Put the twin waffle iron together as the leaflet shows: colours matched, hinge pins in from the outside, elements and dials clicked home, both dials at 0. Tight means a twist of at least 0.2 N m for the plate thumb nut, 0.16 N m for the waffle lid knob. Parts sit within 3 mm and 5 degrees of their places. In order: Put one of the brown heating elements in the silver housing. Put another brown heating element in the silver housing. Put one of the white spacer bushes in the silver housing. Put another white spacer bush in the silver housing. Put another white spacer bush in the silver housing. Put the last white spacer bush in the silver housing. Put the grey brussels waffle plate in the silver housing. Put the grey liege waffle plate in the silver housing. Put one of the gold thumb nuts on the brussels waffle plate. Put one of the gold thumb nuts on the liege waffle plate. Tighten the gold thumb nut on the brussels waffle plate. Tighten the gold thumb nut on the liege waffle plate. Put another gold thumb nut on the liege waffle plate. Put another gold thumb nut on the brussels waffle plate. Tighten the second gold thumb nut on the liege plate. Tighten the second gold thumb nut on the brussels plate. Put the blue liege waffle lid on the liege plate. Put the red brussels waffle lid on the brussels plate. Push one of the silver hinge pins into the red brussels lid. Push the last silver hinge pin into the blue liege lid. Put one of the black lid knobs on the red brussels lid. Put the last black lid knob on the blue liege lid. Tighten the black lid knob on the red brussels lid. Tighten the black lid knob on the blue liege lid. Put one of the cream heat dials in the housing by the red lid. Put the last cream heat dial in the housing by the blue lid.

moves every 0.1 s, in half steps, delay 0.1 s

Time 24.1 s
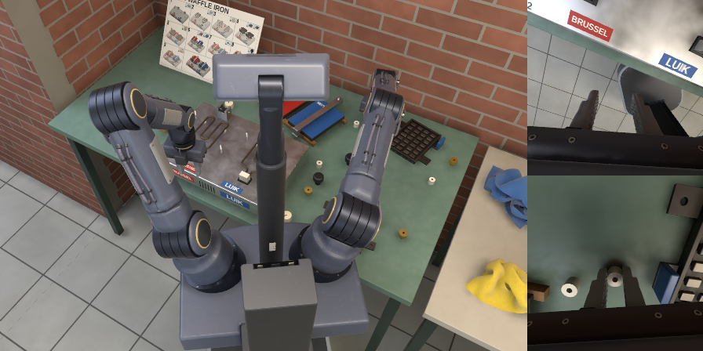C552 R594821551500600501587500451018e577728481 L441783470500600500598500480042e426667418

R498498498
hold
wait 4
R497498497
hold
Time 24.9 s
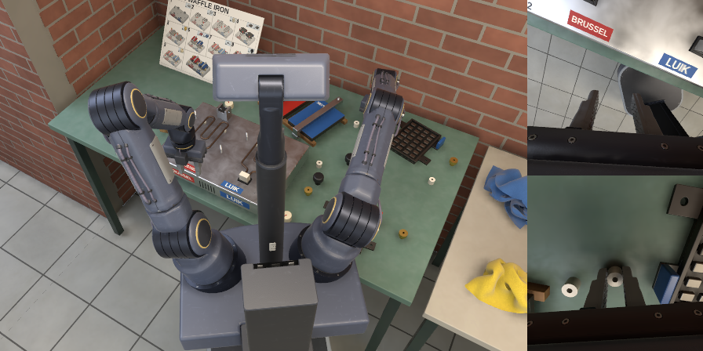C552 R594821551500600500587500451018e577728481 L441783470500600500598500480042e426667418

hold
hold
R495470497
R487442493
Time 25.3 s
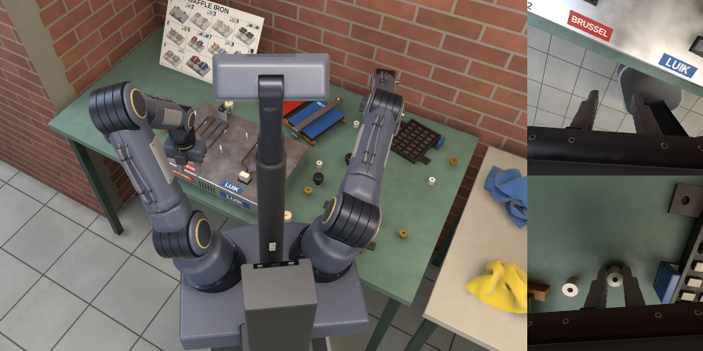C552 R593819550500600500587500451018e577726481 L441783470500600500598500480042e426667418

R460424485500502500500
R434422476500504500500
R408428470500504500500
R399448466498506500500
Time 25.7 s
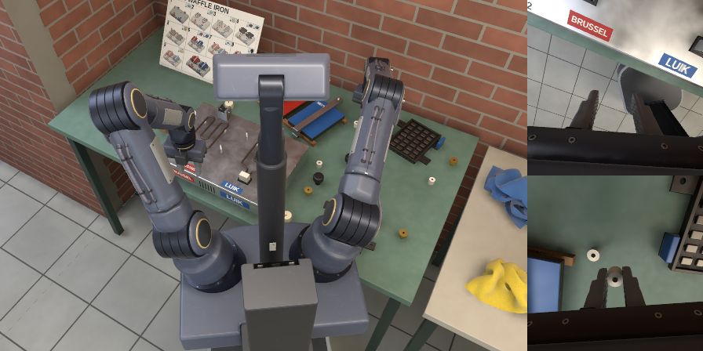C552 R580803546500600501586500449018e571708476 L441783470500600500598500480042e426667418

R393462465498506500500
R387468464500506500500
R389472464500506500500
R385472463500506502500
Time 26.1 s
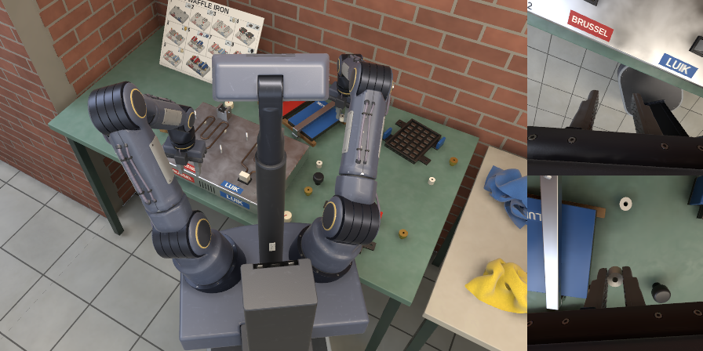C552 R557796539501600501583500445018e560696472 L441783470500600500598500480042e426667418

R385472463500506502500
R391472464500506500500
R389472464500506500500
R389474464500508502500
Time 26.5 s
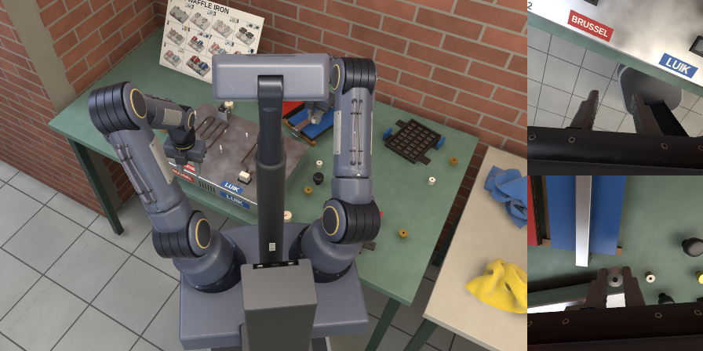C552 R533790531501600501581500441018e548689467 L441783470500600500598500480042e426667418

R387472464500508502500
R387472464500506500500
R387474464500506500500
R387474464498506500500e448498485
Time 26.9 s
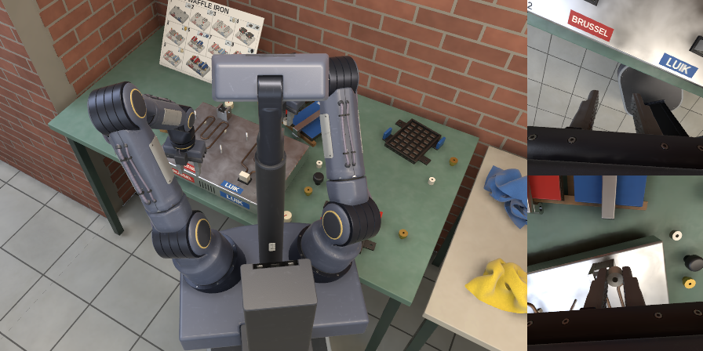C552 R508785524500600501577500437018e536685462 L441783470500600500598500480042e426667418

R391474464500506502500
R391474464500506502500
R389476464500506500500
R389482464500506500500
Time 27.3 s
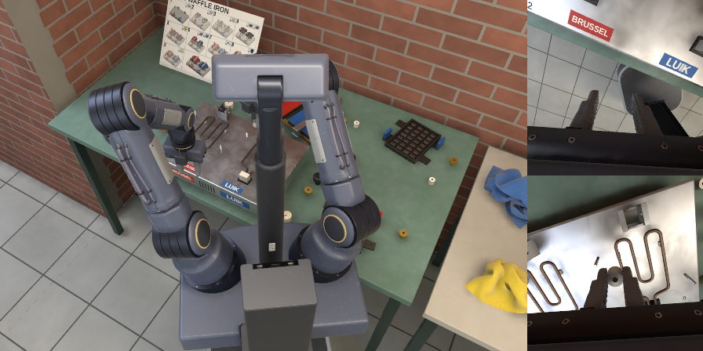C552 R484780516500600500574500433018e524686458 L441783470500600500598500480042e426667418

R389494464500506500500
R401510467500506500500
R429530477
R464538486
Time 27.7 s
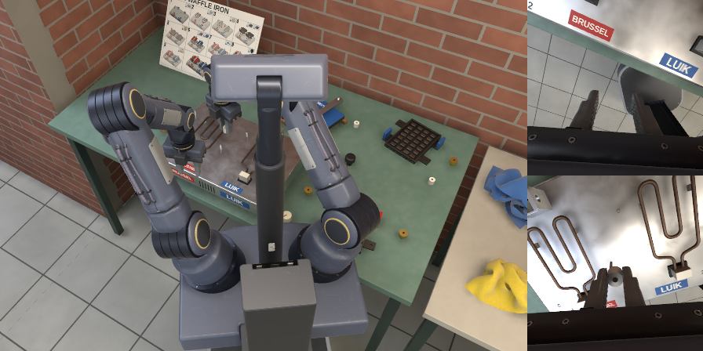C552 R463782510501600500572499430018e511691456 L441783470500600500598500480042e426667418

R489526496
R498508498
hold
hold
hold
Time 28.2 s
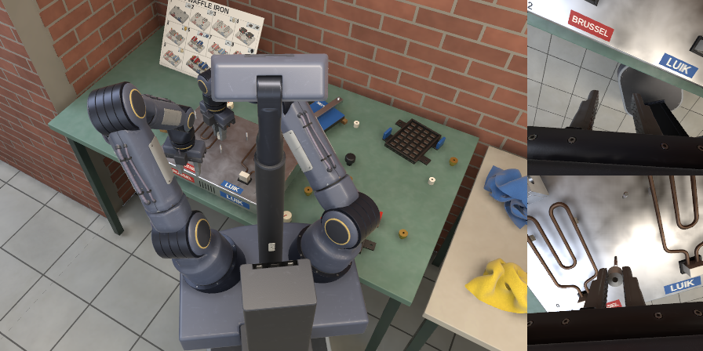C552 R461785509501600500572500430018e509693457 L441783470500600500598500480042e426667418

hold
R504498499
R506498499
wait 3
R499518494
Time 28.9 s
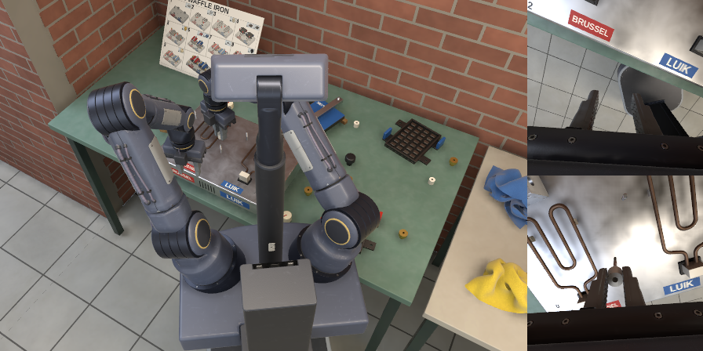C552 R461785509501600500572500430018e509693457 L441783470500600500598500480042e426667418

R496538491500502502500
R495546493
R499538496
R500522498
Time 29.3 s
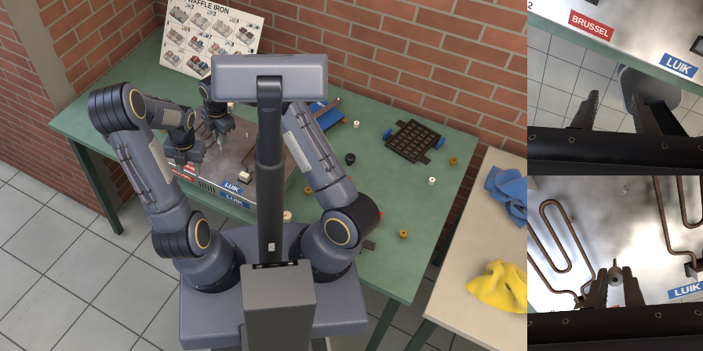C552 R460793508500600500571500430018e507696458 L441783470500600500598500480042e426667418

R502508498
hold
hold
R502514498
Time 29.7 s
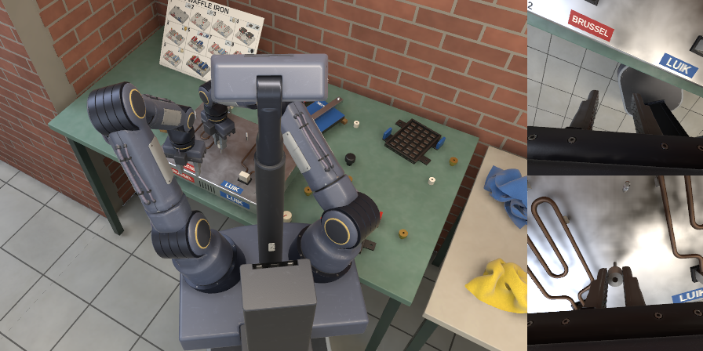C552 R460795508500600500571500430018e507697459 L441783470500600500598500480042e426667418

R502530498
R502538498
R502534498
R502518498
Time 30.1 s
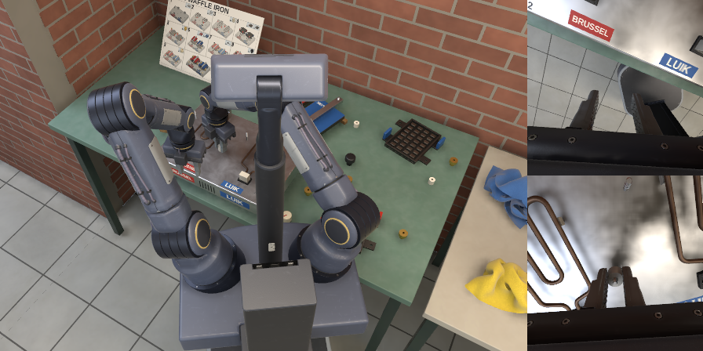C552 R460802508500600500571500430018e505701460 L441783470500600500598500480042e426667418

R500504498
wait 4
R502498498500500500516
hold
hold
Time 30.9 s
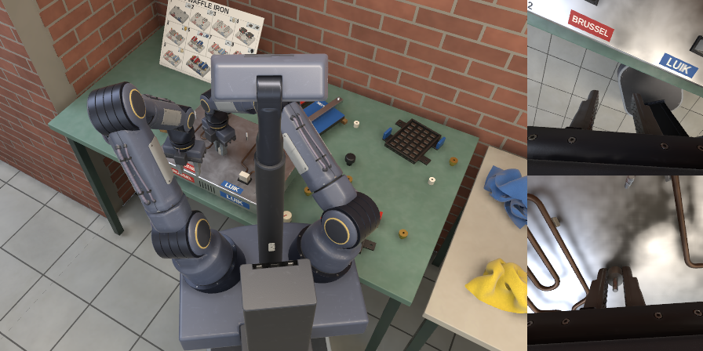C552 R460803508500600500571500430018e505701461 L441783470500600500598500480042e426667418

hold
hold
hold
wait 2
R502464498
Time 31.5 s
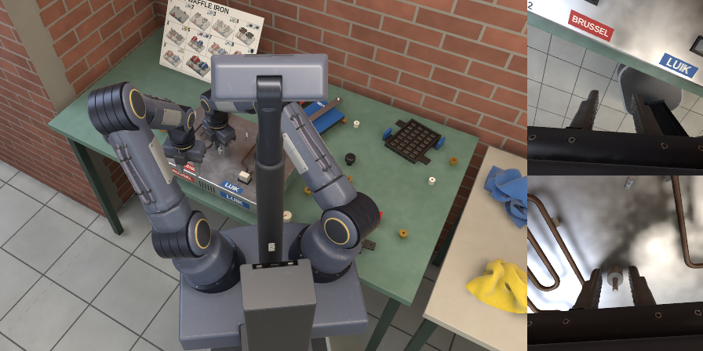C552 R460803508500600500571500430034e505701461 L441783470500600500598500480042e426667418

R503428497
R503412497
R510416500
R536420512500502500500
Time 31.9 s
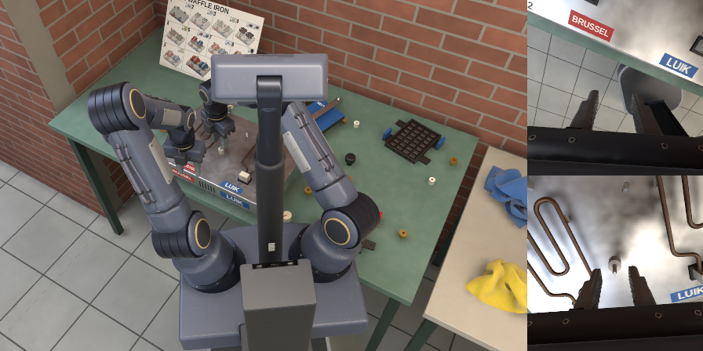C552 R461789508500600500571500430034e509693457 L441783469500600500598500480042e426667418

R568430525500504500500
R595460535500506500500
R612492540500506500510
R614518541500506500500
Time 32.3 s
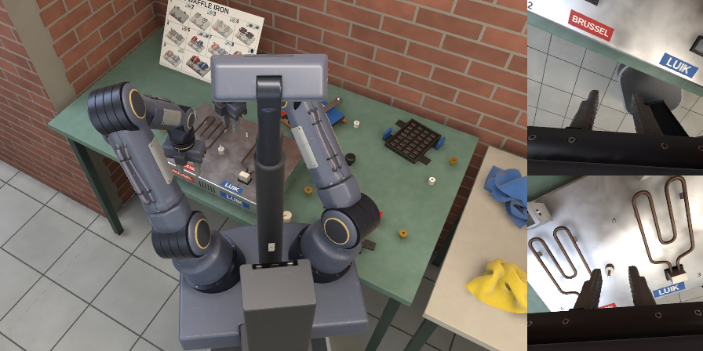C552 R476778514500600500569501427034e521686457 L441783470500600500598500480042e426667418

R616528543500508500500
R612530542500508500500
R612530540500506498500
R610530540500506498500
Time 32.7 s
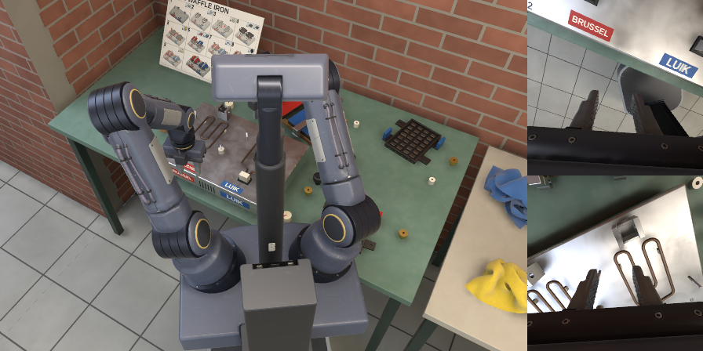C552 R500784524499600500565500424044e532687463 L441783470500600500598500480042e426667418

R614532541500508500500
R614532541500508500500
R612532540500506500500
R612532542502506500500
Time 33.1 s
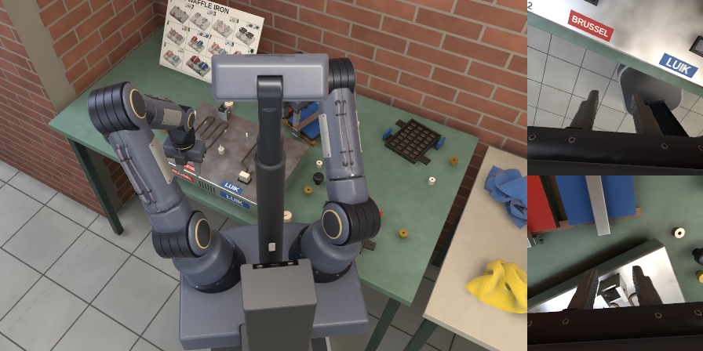C552 R524791533500600500561500421044e543692469 L441783470500600500598500480042e426667418

R610532542502508500500
R612532540500508500500
R610532540500508500500
R612534540500506498500
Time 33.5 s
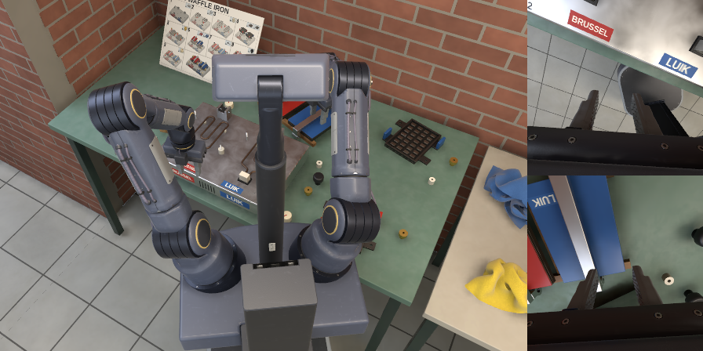C552 R548798543499600500556500417044e554701476 L441783470500600500598500480042e426667418

R606532541502506498500
R606536539502506500500
R597540535500506500500
R574542526500506500500
